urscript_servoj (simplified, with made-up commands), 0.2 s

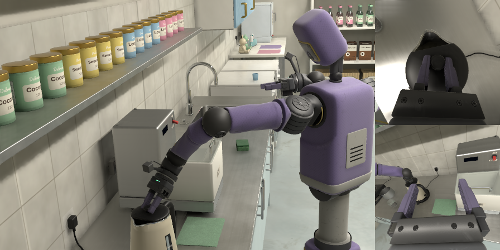R joints 40 26 -23 143 -124 63 24, 306 20 1417, 48 87 -7, 86 -49 -16, 68. L joints -56 103 13 84 55 -66 -54, 231 557 1148, -14 70 -70, 98 19 0, 23. Torso joints 622. Camera -933 1123 1807, 81 -50 -30, -54 -84 -5
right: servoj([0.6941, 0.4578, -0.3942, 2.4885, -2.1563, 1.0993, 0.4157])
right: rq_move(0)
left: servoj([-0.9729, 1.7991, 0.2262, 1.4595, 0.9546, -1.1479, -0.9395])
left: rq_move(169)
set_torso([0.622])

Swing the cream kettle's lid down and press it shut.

right: servoj([0.6999, 0.4527, -0.3993, 2.4817, -2.1593, 1.1006, 0.4153])
left: servoj([-1.0237, 1.8227, 0.2370, 1.4319, 0.9859, -1.1141, -0.9426])
left: rq_move(203)
